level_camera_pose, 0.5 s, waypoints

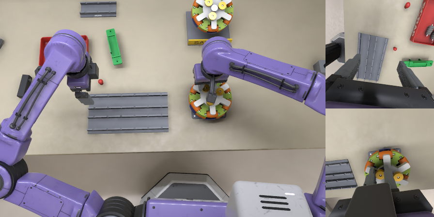R 140 867 336, 0 100 0, 100 0 10, 24. L -216 785 306, 0 100 0, -3 0 100, 94. Base. Camera 963, 0 96 29, 100 0 0
R535717334500600500600500510024 L446696326500600500497500600094 B500500500

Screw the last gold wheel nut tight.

R534717334500600500588500548039
